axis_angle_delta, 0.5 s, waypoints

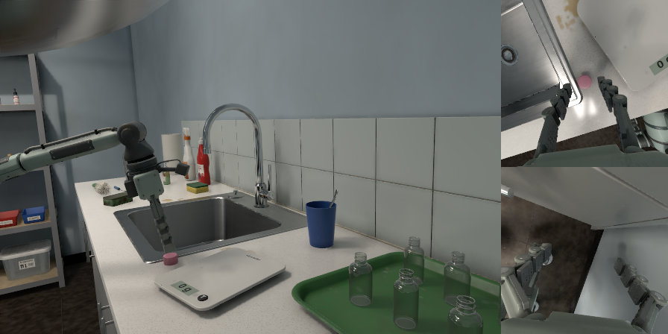R 326 -269 383, 25 -10 -96, 12 -98 13, 116. L 515 392 967, 20 -4 -98, -17 -98 0, 54. Camera 327 -370 1236, 47 87 -15, 88 -48 -5

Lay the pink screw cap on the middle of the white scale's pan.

right position: 0.0 0.0 0.0
left position: 0.0 0.2 -3.1; rotation: -0.93 -0.03 0.38 0.1; gripper: 2.6
